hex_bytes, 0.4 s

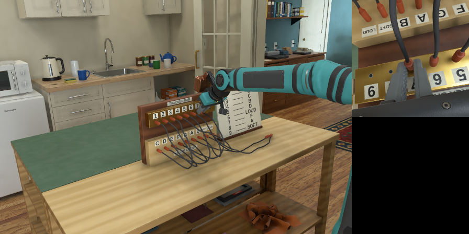R 93 373 1265, -43 69 59, -81 0 -59, 12. Base. Camera 568, -1 30 95, 100 4 0

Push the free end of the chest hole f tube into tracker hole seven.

7B680B84D800800800FF6800800800
